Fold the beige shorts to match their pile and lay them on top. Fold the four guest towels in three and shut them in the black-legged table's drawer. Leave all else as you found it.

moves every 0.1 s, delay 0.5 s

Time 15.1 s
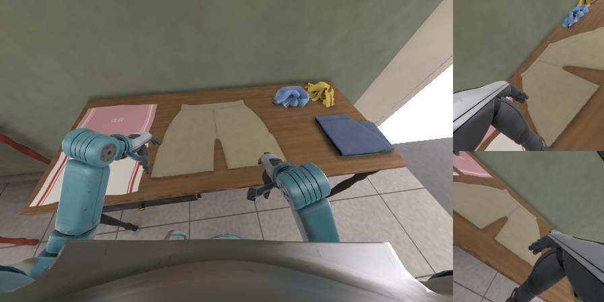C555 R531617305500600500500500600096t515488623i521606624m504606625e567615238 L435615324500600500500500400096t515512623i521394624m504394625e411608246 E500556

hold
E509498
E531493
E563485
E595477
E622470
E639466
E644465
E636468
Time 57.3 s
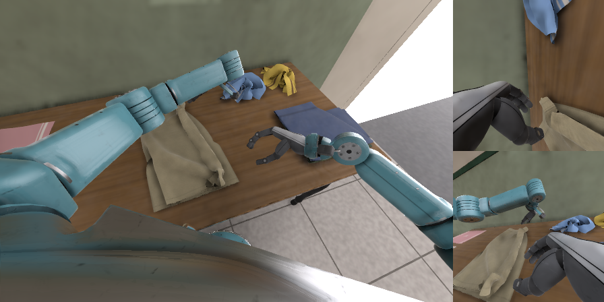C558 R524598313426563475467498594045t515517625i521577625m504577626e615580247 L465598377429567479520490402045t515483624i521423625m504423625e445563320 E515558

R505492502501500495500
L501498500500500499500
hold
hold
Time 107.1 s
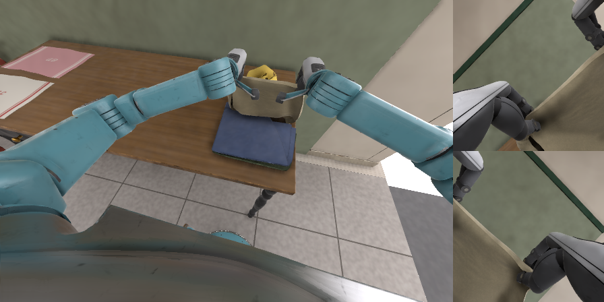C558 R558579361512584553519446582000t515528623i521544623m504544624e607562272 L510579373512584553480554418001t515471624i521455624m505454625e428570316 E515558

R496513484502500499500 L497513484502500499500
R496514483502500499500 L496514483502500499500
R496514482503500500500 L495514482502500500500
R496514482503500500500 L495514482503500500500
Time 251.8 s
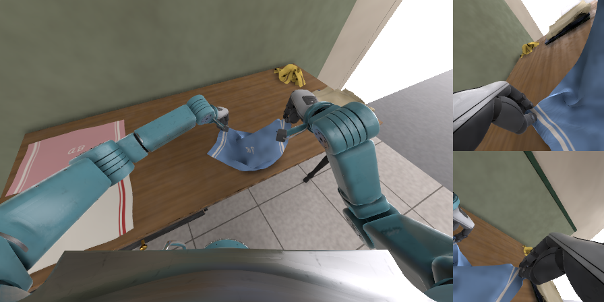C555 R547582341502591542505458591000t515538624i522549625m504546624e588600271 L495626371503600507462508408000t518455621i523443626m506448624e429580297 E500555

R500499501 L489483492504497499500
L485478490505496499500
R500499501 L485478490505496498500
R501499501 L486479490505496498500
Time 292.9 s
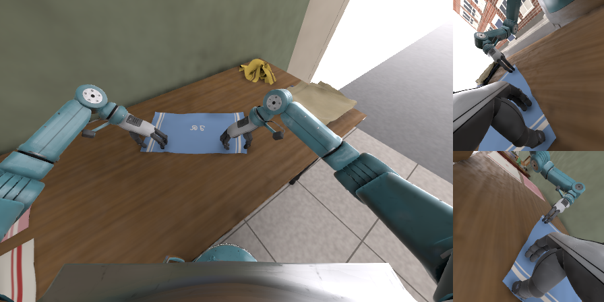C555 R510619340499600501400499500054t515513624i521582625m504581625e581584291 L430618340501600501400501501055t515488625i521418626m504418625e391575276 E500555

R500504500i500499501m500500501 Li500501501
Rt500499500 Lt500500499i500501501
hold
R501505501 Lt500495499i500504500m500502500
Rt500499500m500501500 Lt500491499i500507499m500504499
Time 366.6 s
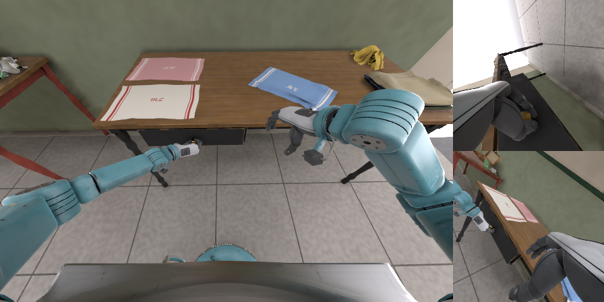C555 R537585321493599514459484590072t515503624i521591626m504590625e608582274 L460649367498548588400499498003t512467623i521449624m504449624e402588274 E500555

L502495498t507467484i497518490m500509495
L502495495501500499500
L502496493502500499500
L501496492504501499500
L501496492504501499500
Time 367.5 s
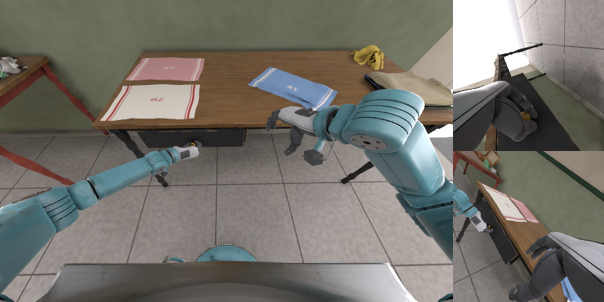C555 R537585321493599514459484590072t515503624i521591626m504590625e608582273 L460650364498545589400499499001t510467622i521453622m503448624e401590270 E500555

L502497492502501499500
L502498492502501499500
L502498492502501499500
L502498492
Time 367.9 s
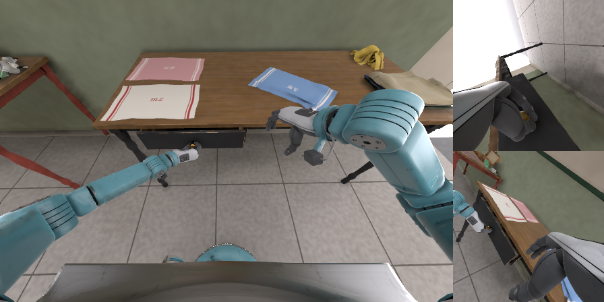C555 R537585321493599514459484590072t515503624i521591626m504590625e608582274 L460650362499542591400499500000t508465622i520459619m502447624e401592267 E500555

L502498492
L502499492501500499500
L502499492
L502499492500500500500
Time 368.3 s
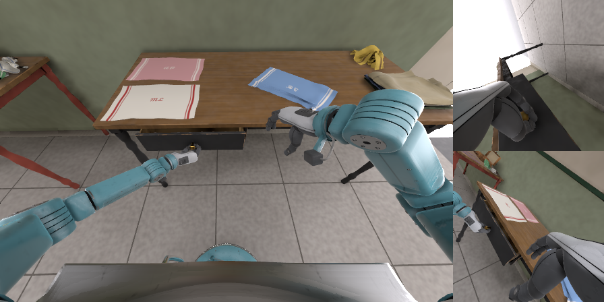C555 R537585321493599514459484590072t515503624i521591626m504590625e608582274 L459650359501539592400498502000t508464621i520459619m502447624e400593265 E500555

L502499491
L502499491
L501500491500500499500
L501500492
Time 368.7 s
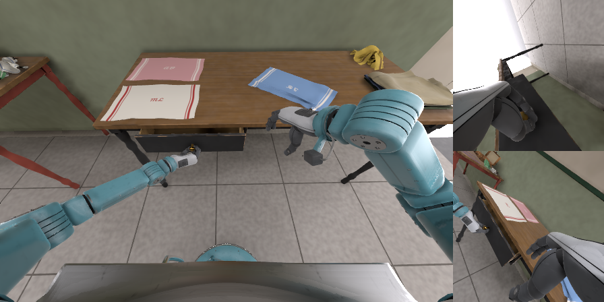C555 R537585322493599514459484590072t515503624i521591626m504590625e608582274 L459650357502537593400498502000t508464621i520460619m502447624e399594263 E500555

L501500492
L501500492
L502501491499500500500
L502501491
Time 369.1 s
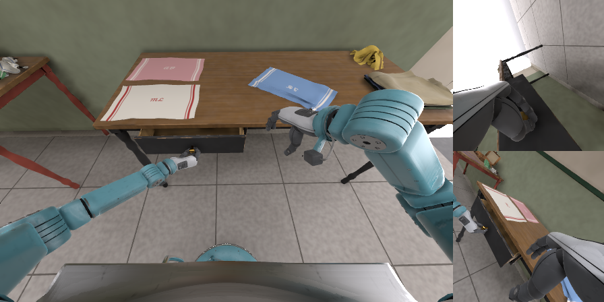C555 R537585321493599514459484590072t515503624i521591626m504590625e608582274 L459650355502537593400498503000t508464621i520460619m502447624e398594261 E500555

L501501491
L501501491
L501501491t511469486i499509495m503513494
L501502491
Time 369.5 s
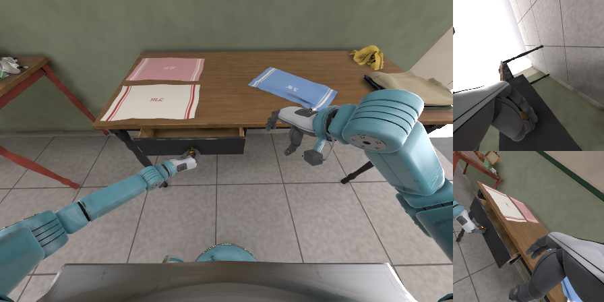C555 R537585322493599514459484590072t515503624i521591626m504590625e608582274 L459650352502537593400498504000t508463621i520461618m502447624e397595259 E500555

L502502491
L502503490499500500500
L502504490
L501504490
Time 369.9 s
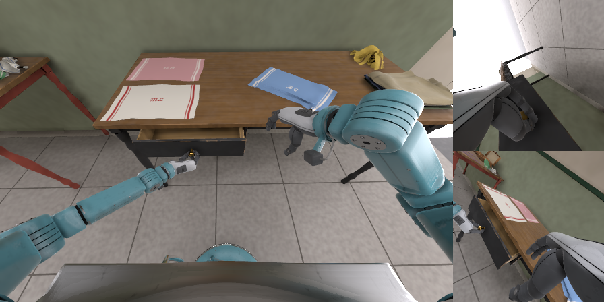C555 R537585322493599514459484590072t515503624i521591626m504590625e608582274 L459650350502537593400498504000t508462621i520461618m504448624e397595256 E500555

L501504490
L501504490
L501504490
L501505490
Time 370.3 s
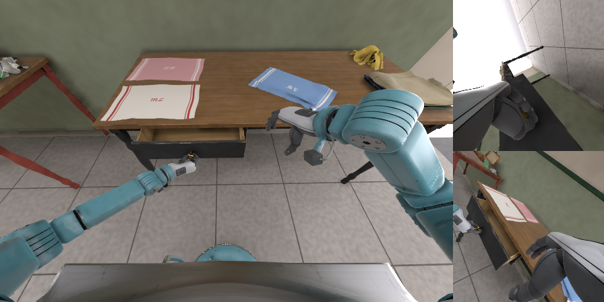C555 R537585322493599514459484590072t515503624i521591626m504590625e608582274 L459650348502537593400498503000t509461621i520461619m508448624e396596254 E500555

L501505490
L501505489
L501505489
L501506490
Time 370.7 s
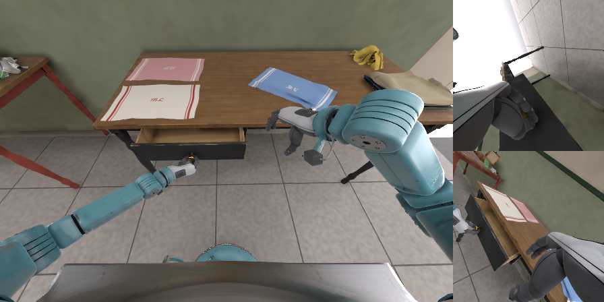C555 R537585322493599514459484590072t515503624i521591626m504590625e608582274 L459650345502537593400499503000t509461621i520462619m508448624e396597251 E500555

L500506490
L500506489
L500506489
L500506490
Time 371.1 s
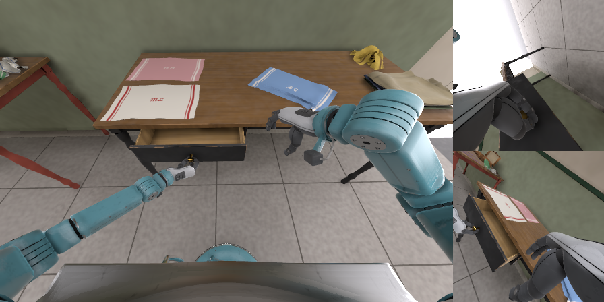C555 R537585322493599514459484590072t515503624i521591626m504590625e608582274 L459650343502536593400499503000t509461621i520462619m508448624e396597249 E500555

L500507490
L500507490
L500507489
L500507489
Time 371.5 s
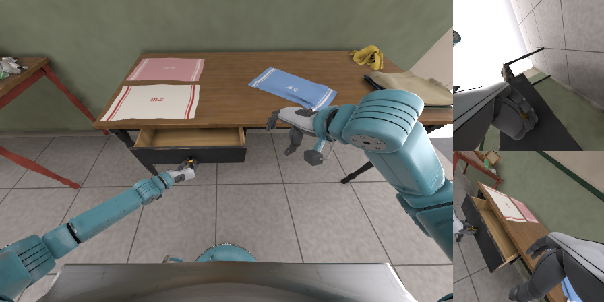C555 R537585322493599514459484590072t515503624i521591626m504590625e608582274 L459650341502536593400499503000t509461621i520462619m508448624e395598247 E500555

L500507489
L499508489
L499508489
L499508489497501501500
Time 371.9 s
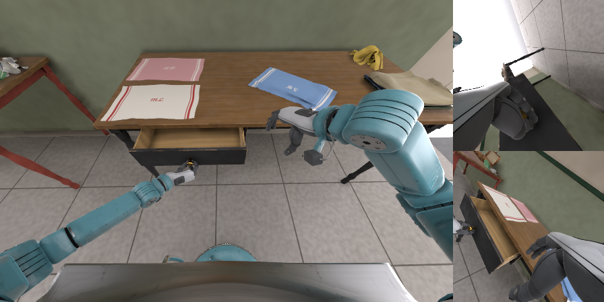C555 R537585322493599514459484590072t515503624i521591626m504590625e608582274 L459650338503536593400499503000t509461621i520462619m508448624e395598244 E500555

L499508489
L499508489
L499508489
L499508490496500502500
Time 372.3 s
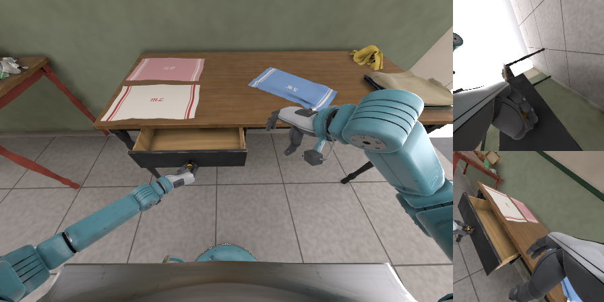C555 R537585322493599514459484590072t515503624i521591626m504590625e608582274 L459650336503536593400499503000t509461621i520462619m508448624e395598242 E500555

L498507490
L498508489497501501500
L498508489
L498508489497500501500
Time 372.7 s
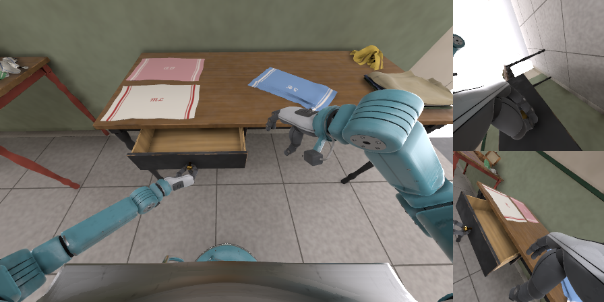C555 R537585322493599514459484590072t515503624i521591626m504590625e608582274 L459650333503537593400499504000t509461621i520462619m508448624e394598240 E500555

L498507489
L498508489
L498508489497501502500
L498508489
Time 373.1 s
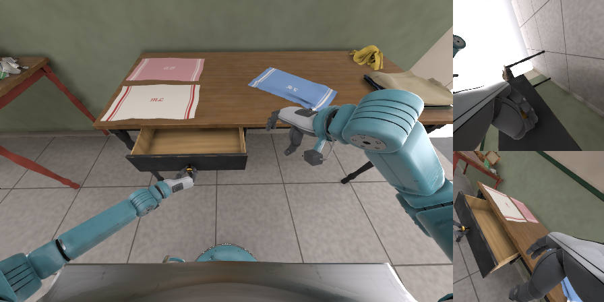C555 R537585322493599514459484590072t515503624i521591626m504590625e608582274 L459650331504538592400499504000t509461621i520462619m508448624e393598238 E500555

L498507490496500501500
L498507490
L498508489
L498507489
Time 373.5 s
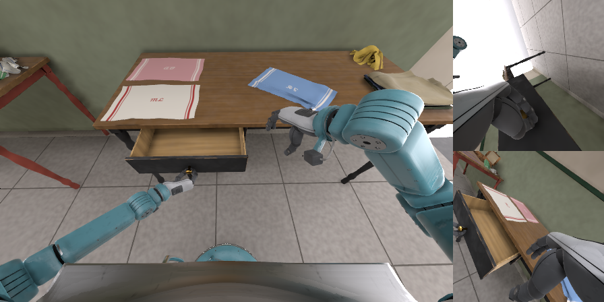C555 R537585322493599514459484590072t515503624i521591626m504590625e608582274 L459650328503539592400499504000t509461621i520461619m508448624e393598236 E500555

L498507489497500502500
L498507490
L498508490497500501500
L498507489
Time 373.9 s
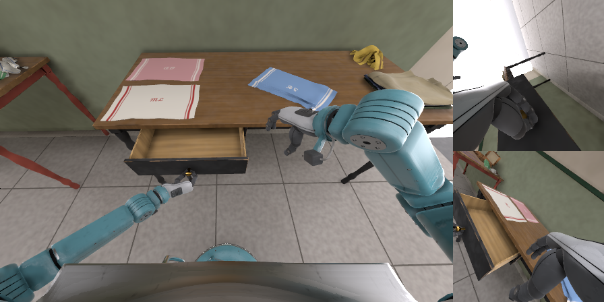C555 R537585322493599514459484590072t515503624i521591626m504590625e608582274 L459650326503540592400499504000t509460621i520461619m508448624e393598234 E500555

L498507489497500501500
L498507489
L498507490497500501500
L498507489
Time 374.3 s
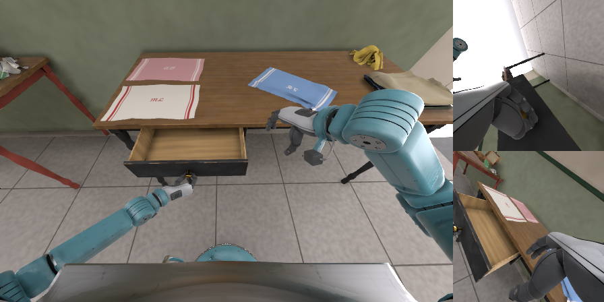C555 R537585322493599514459484590072t515503624i521591626m504590625e608582274 L459650323502540591400499503000t509460621i520461619m508448624e393598231 E500555

L498507489
L498507489497500501500
L498507490
L498507490
